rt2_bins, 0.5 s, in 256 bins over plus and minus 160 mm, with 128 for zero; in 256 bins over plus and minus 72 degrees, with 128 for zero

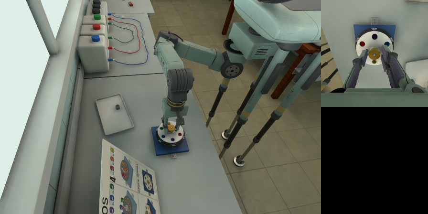R 603 309 918, 0 0 -100, 100 0 0, 37. Base. Camera 764 739 1541, -16 -65 -75, -98 18 6

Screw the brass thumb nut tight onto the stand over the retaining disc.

0 128 128 128 128 128 99 205 128 128 128
